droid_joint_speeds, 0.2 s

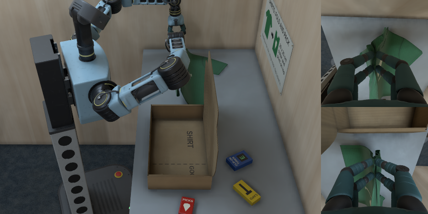R joints 122 19 -110 99 -66 78 93, 441 -30 148, 8 -3 -100, -93 35 -8, 0, tips 19 -9 129, 19 7 128, -19 9 129, -19 -8 129. L joints 119 45 -122 69 -68 83 -3, 580 337 148, 8 -3 -100, 93 -35 9, 1, tips 19 9 129, 19 -8 129, -19 -8 129, -19 9 129. Torso joints 595. Base. Camera -111 -1324 1222, 25 71 -66, 94 -34 -1

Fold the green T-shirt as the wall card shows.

[0.12, 0.01, 0.05, 0.05, 0.02, 0.08, 0.05, 1.00, 0.000, 0.000, 0.000, 0.000, 0.000, 0.000, 0.000, 0.000, 0.000, 0.000, 0.000, 0.000, 0.11, 0.09, 0.04, 0.11, -0.01, 0.03, -0.01, 1.00, 0.000, 0.000, 0.000, 0.000, 0.000, 0.000, 0.000, 0.000, 0.000, 0.000, 0.000, 0.000, 0.000, 0.000, 0.000, 0.00]
